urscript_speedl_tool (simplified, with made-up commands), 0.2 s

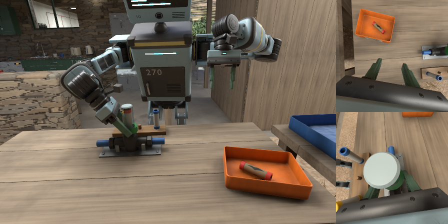R -151 292 594, 59 80 7, 12 0 -99, 58. L 187 157 642, -9 92 -38, -97 1 25, 55. Camera 380, -1 36 93, 100 3 0

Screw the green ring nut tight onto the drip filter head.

right: speedl(in_tool([0.001, -0.005, 0.001, -0.80, -0.02, 1.10]), a=5)
right: rq_move(153)
left: speedl(in_tool([0.000, -0.001, 0.000, 0.00, 0.00, 0.00]), a=5)
left: rq_move(127)
